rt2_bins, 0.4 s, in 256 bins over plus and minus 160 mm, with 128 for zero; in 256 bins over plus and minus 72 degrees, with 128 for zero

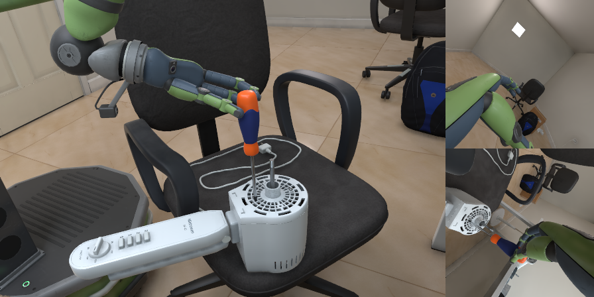R -12 -734 768, -14 -97 -22, 96 -8 -25, 24, tips 26 47 145, 24 87 145, 5 85 146. L 533 -87 1014, 38 -88 -27, -92 -36 -12, 118, tips 15 27 141, 23 -110 144, 6 -110 144. Camera -432 -980 987, 72 47 -52, 50 -86 -10

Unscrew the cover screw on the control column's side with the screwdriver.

0 127 123 128 128 128 147 235 128 128 128 128 128 128 128 128 128 128 128 128 128 128 128 0 128 128 128 128 128 128 128 128 128
